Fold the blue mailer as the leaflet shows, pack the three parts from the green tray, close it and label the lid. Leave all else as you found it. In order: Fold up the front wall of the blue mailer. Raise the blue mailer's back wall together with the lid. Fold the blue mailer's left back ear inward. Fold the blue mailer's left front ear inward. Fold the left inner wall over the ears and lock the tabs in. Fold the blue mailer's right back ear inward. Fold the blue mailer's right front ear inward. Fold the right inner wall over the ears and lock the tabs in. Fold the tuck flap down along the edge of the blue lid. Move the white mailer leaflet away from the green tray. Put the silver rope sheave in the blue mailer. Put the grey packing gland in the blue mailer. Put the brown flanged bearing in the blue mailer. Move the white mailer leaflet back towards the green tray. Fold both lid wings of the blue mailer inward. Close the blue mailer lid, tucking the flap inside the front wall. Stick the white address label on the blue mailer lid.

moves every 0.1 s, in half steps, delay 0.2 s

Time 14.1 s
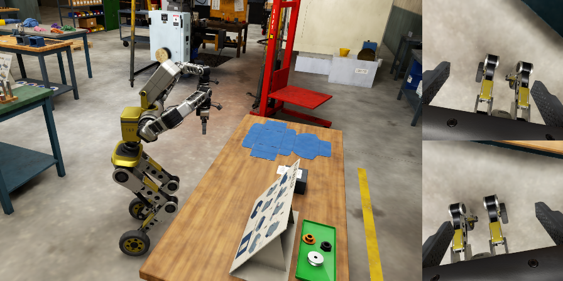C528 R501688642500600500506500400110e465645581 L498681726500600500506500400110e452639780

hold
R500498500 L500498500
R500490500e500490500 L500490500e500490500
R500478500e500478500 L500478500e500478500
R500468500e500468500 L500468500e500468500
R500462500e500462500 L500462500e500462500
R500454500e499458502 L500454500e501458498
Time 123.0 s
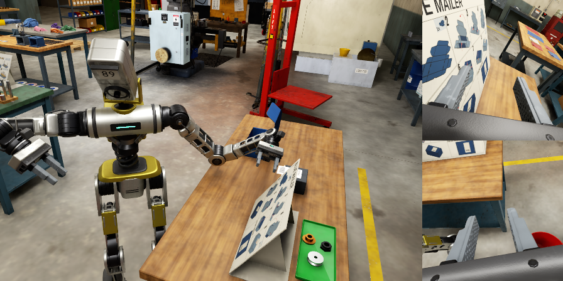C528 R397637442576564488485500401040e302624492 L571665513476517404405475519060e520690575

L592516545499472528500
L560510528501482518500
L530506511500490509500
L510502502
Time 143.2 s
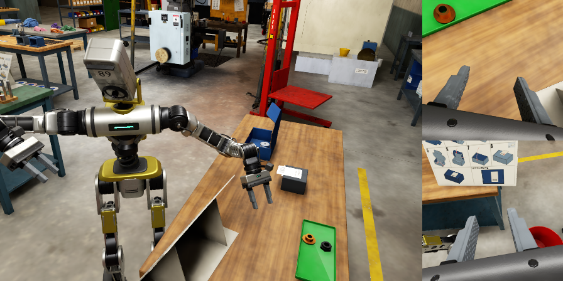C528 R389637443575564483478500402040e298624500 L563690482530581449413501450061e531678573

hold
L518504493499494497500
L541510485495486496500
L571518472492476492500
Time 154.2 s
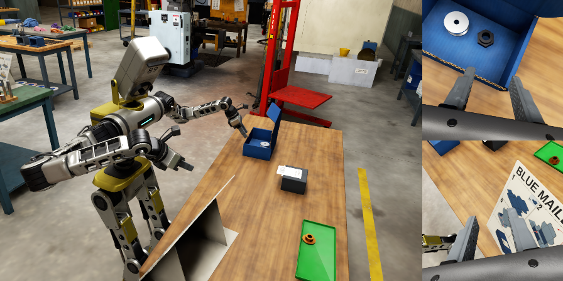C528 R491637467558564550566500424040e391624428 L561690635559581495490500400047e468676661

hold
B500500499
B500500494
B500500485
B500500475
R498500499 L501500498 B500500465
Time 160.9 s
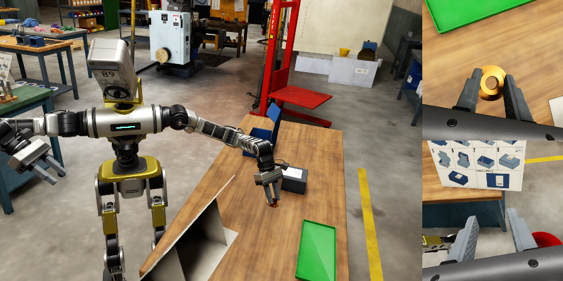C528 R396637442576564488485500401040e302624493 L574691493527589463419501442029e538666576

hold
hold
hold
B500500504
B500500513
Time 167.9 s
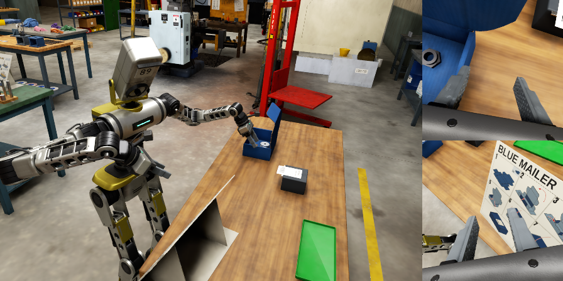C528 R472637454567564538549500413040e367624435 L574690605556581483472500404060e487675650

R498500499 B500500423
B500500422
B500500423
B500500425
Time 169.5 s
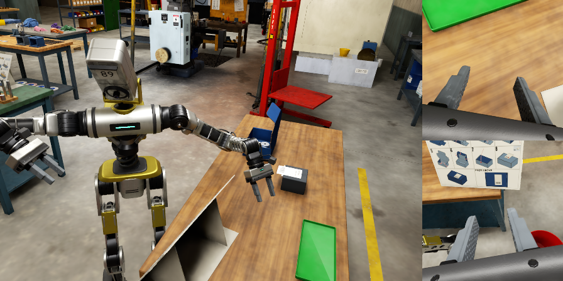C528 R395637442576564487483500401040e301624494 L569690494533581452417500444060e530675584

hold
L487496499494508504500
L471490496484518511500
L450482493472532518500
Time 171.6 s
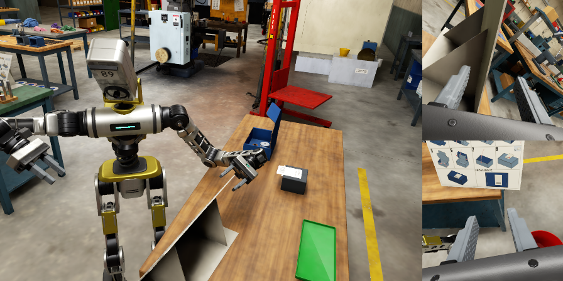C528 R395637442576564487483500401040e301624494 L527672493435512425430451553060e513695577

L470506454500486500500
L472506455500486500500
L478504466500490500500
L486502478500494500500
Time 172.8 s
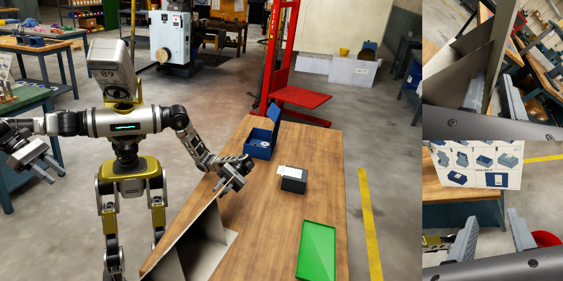C528 R395637442576564487483500401040e301624494 L518674479445512417424451543020e506700573

hold
hold
hold
L512500507
L528500515498498499500
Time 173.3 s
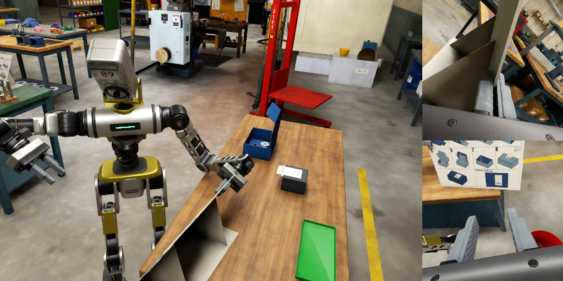C528 R395637442576564487483500401040e301624494 L518674479446512417424451542003e506700574

L553500523498496499500
L571500531498494499500
L581500536497494501500
L582500536500492500500
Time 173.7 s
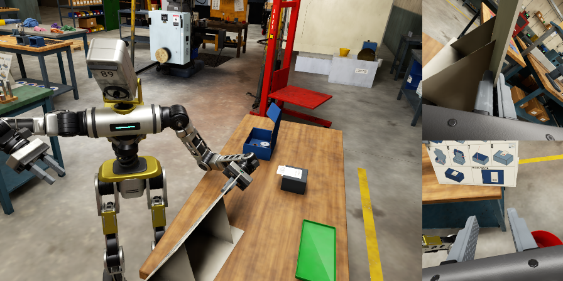C528 R395637442576564487483500401040e301624494 L526674482447513416423451541003e508698574

L581500536498492499500
L581500536498492499500
L581500536500492500500
L580500537498494499500
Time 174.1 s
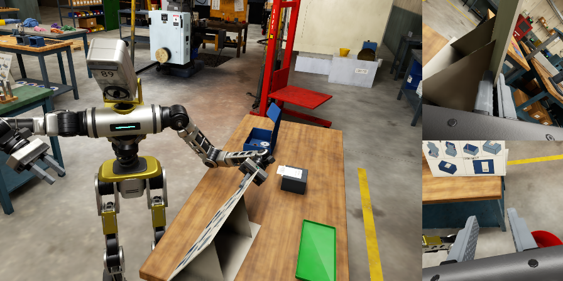C528 R395637442576564487483500401040e301624494 L544674490451512414422450538003e514694575

L580500537498494499500
L581500536498492499500
L581500536498492499500
L579500535498492499500
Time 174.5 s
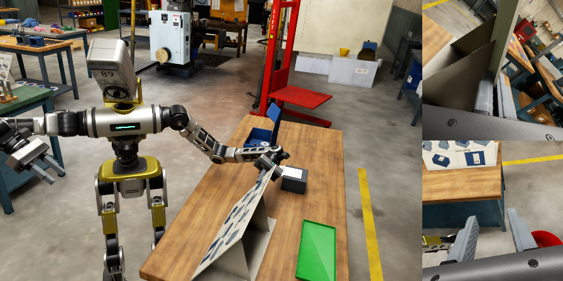C528 R395637442576564487483500401040e301624494 L562674499454513412420451534003e522688575

L579500535498494499500
L575500533498494499500
L559500526
L538500517498496499500
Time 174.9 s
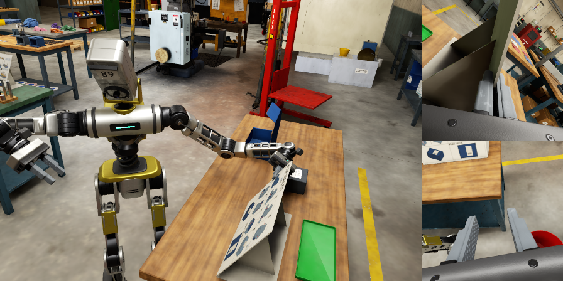C528 R395637442576564487483500401040e301624494 L579674507458513410419451531003e531679573

L518500508
L505500502498498499540
L500500500498498499540
L498500499498500499540
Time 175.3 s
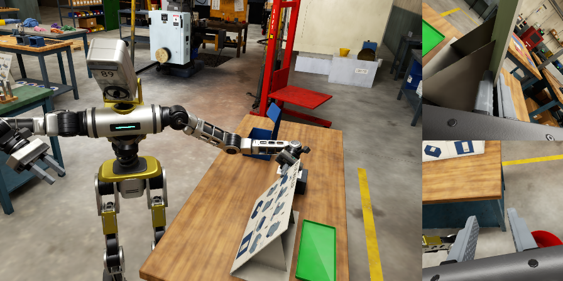C528 R395637442576564487483500401040e301624494 L586674510460513409418451529011e537671571

L500500500499500502518
hold
L500500500500500500500
hold
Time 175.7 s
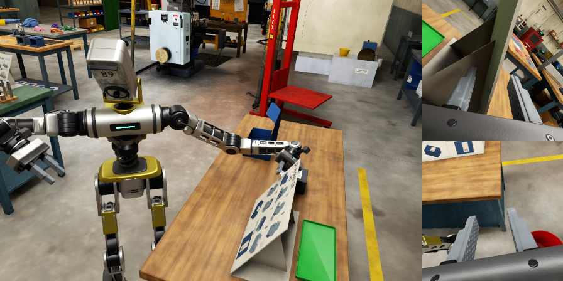C528 R395637442576564487483500401040e301624494 L586674510461512409418450529043e537671571

hold
hold
hold
L501500503
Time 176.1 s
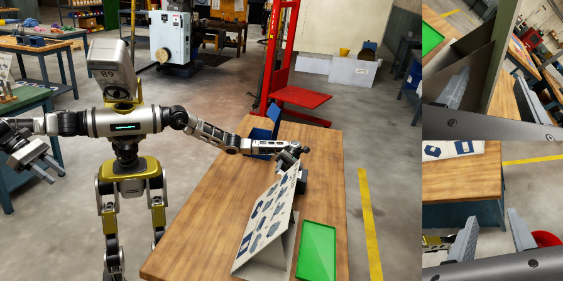C528 R395637442576564487483500401040e301624494 L586674510461512409418451529060e537671571

L506498511500494500500
L512494523500488500500
L520490539500478500500
L527486553500468500500
L531484559500458500500
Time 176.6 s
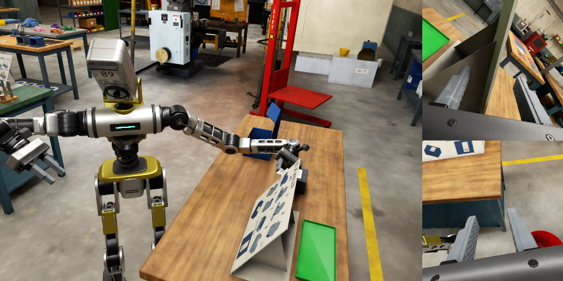C528 R395637442576564487483500401040e301624494 L589673515470512405415451521060e534674575

L521482555499458497500
L468482512500486485500e451540531
L411484463501518472500e459536513
L384484440502532466500e465534500
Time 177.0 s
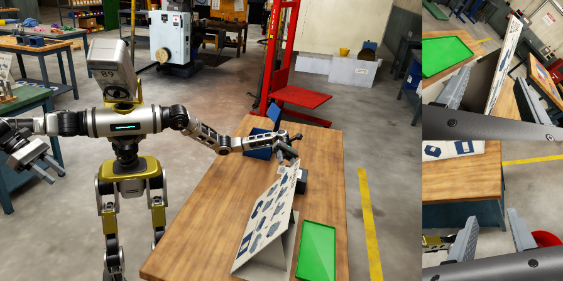C528 R395637442576564487483500401040e301624494 L592670525494512401412453499060e527680583

L379484438501536463500e472528494
L379484438501536463500e479522493
L381484439503536464500
L380486440502536466500
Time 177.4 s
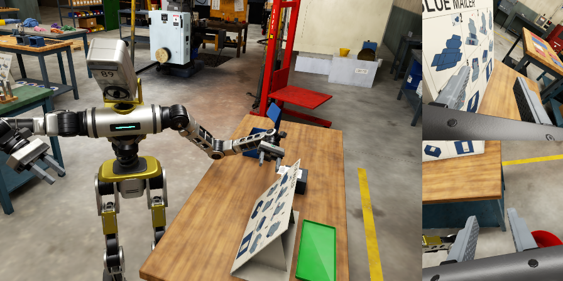C528 R395637442576564487483500401040e301624494 L567666513476518405405477519060e519687584

L382486441502536466500
L383486442501536463500
L383486442501538463500
L383486442503536464500
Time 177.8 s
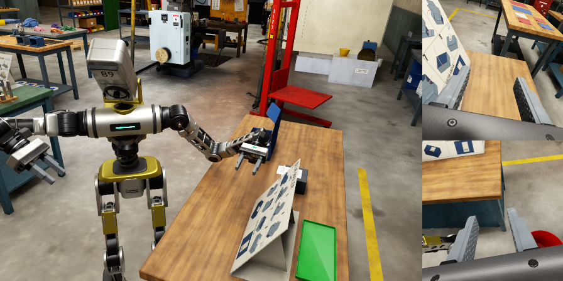C528 R395637442576564487483500401040e301624494 L541663500459529413410502543060e517690582

L383488442503536464500
L385488443503536464500
L387486444503536464500e567440457
L396488448502532466500
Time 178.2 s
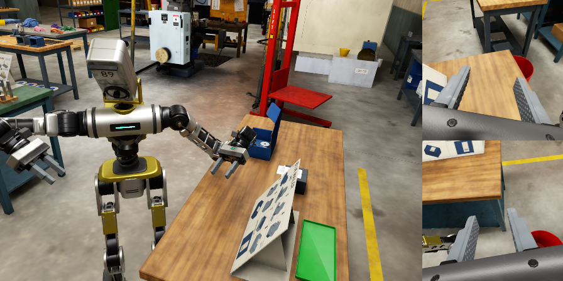C528 R395637442576564487483500401040e301624494 L516660487447543427428523566060e523687577

L405490452502528470500
L423492462502524477500
L447494472502518481500
L471496483501510487500
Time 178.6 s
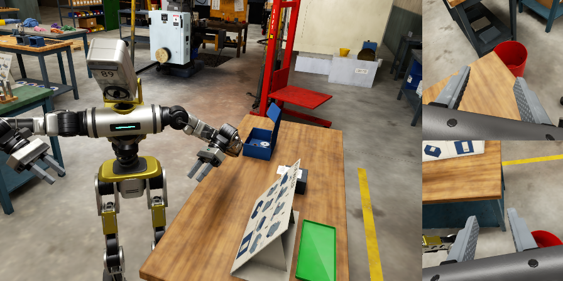C528 R395637442576564487483500401040e301624494 L493657476444557440453537580060e537672566

hold
hold
hold
hold
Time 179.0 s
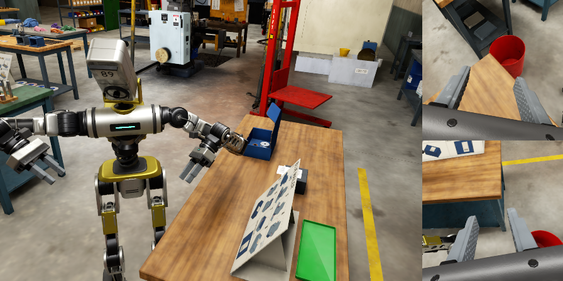C528 R395637442576564487483500401040e301624494 L487657473444562444461539583060e541665558

hold
B500500499
B500500491
B500500478
L498500499 B500500463
R497500501 L496500498 B500500451
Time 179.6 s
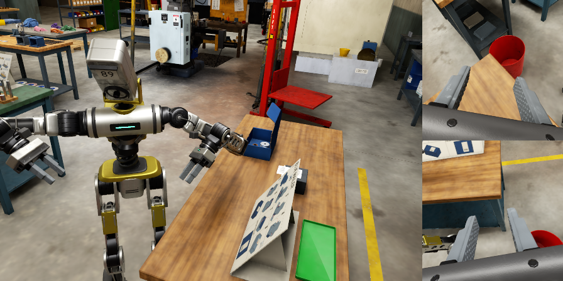C528 R394637442575564486482500402040e301624495 L487657472444562445461539583060e541665556

R497500501 L498500499500502500500 B500500441
B500500434
L498500499 B500500430
B500500429
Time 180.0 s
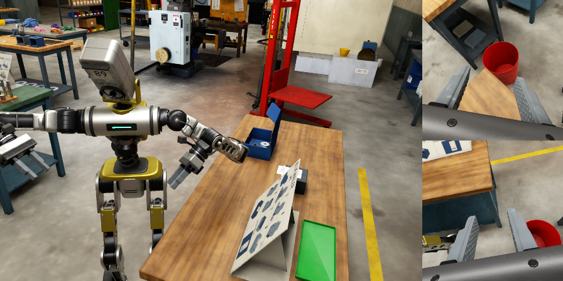C528 R377637447573564476468500405040e293624513 L474657463436562454474539588060e540665538

B500500432
R500500500 B500500438
L502500501 B500500447
B500500459
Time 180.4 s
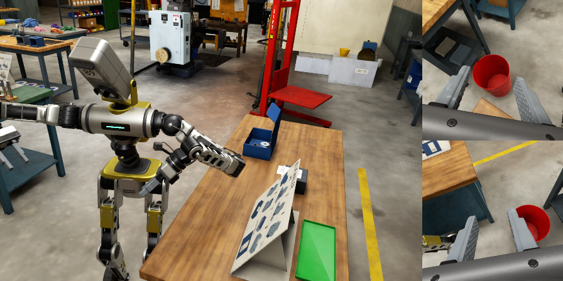C528 R352637459565564459446500416040e286624546 L450657452427562471496539592060e530665506

B500500472
B500500487
R503500497 L504500500 B498500497
B492500501
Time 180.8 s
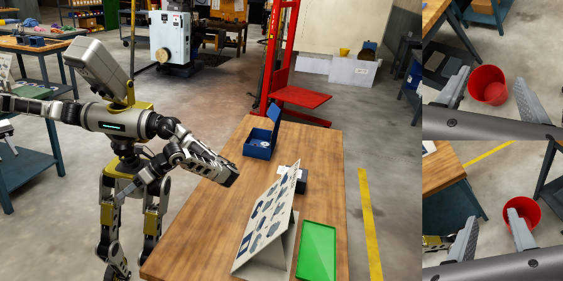C528 R342637467560564452438500422040e285624558 L438657449424562479506539592060e526665497

B484500501
B476500500
B468500499
L499498502 B462500499
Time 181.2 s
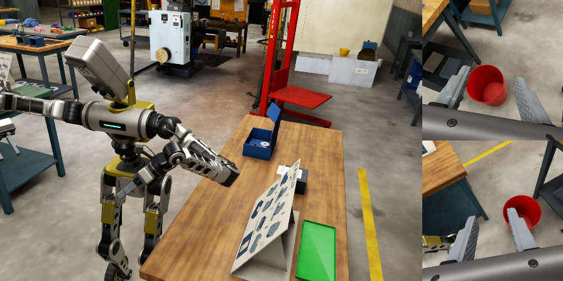C528 R343637471560564452437500422040e287624564 L439657453424562479507539592060e527665503

B456500500
B450500500
B445500500
B441500499
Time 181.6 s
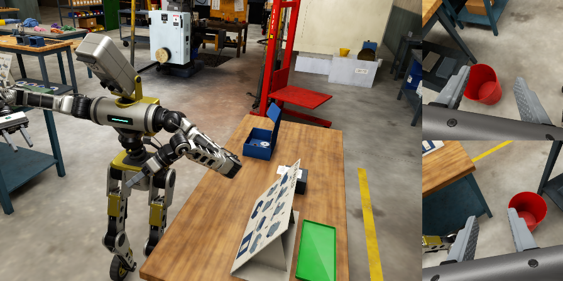C528 R347637489560564452437500422040e292624583 L443657471424562479507539592060e532665521

R499500502 B438500499
B435500499
B432500500
B430500500
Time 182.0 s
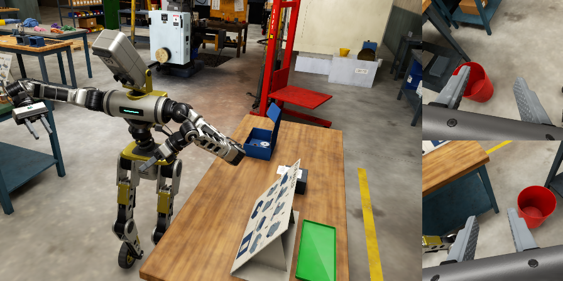C528 R354637515560564452437500422040e299624610 L450657497424562479507539592060e539665548

B430500500
L500500500500498500500 B431500499
B432500499
B434500499
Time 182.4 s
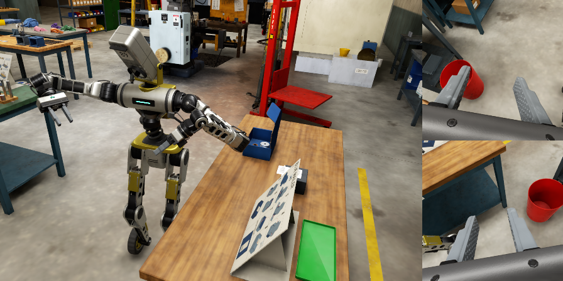C528 R361637542560564452437500422040e304624633 L457657523424562479507539592060e545665571

B437500500
B440500500
B444500500
B449500499
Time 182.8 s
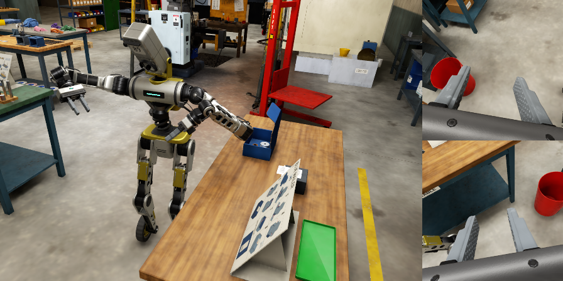C528 R368637571559564451437500423040e312624662 L464657552424562479506539592060e552665599

B455500499
B462500500
B468500500
B475500500
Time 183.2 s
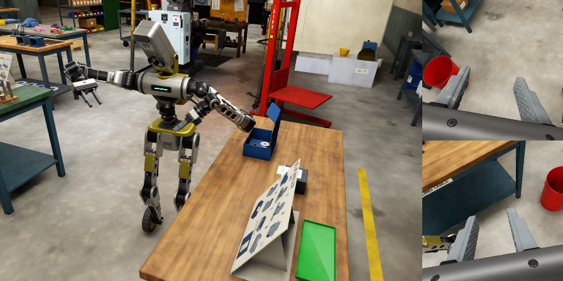C528 R373637593559564451437500423040e318624684 L469657574424562479506539592060e558665621

B482500500
B490500500
B496500501
B500500505
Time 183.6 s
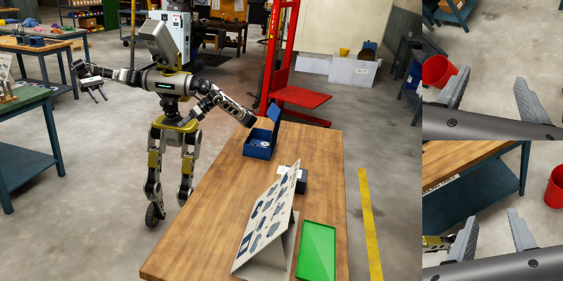C528 R377637605559564451437500423040e321624697 L473657586424562479506539592060e561665634

B501500511
B502500518
B502500525
R501500498 B502500532
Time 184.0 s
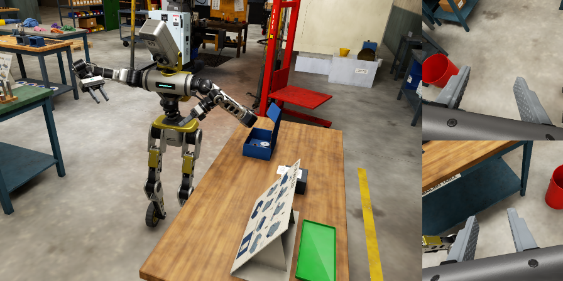C528 R378637604560564452438500422040e321624694 L474657587425562478505539592060e562665635

L502500501 B502500539
B503500545
B503501551
R503500499 B504501556
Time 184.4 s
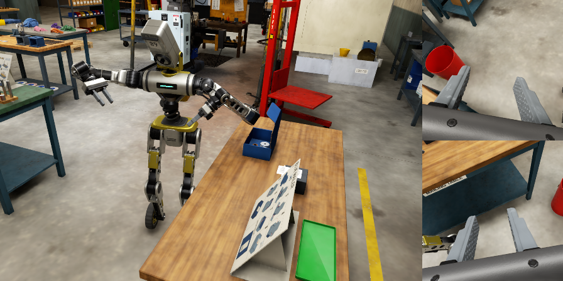C528 R387637596564564458446500416040e321624681 L484657588427562470496539592060e567665645

B504500561
B504500565
L500500500 B505500569
B505500573
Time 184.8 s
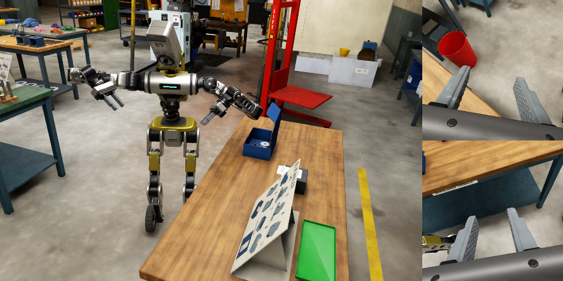C528 R405637585571564470461500408040e325624657 L502657594433562458480539590060e573665664

B505500576
B506501579
B506501580
L502502501 B506500581
